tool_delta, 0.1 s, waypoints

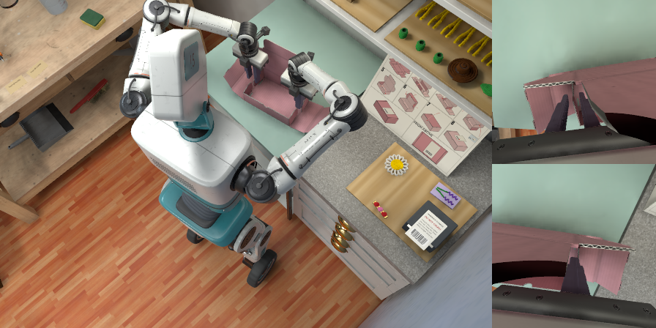R 54 1465 855, 0 100 1, 81 0 -59, 0. L -116 1455 981, 0 100 1, 81 0 -59, 26. Base. Camera 1530, -9 92 39, 100 10 0

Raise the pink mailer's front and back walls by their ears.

R499501503500498500500 L497501512499500500502 B500500500
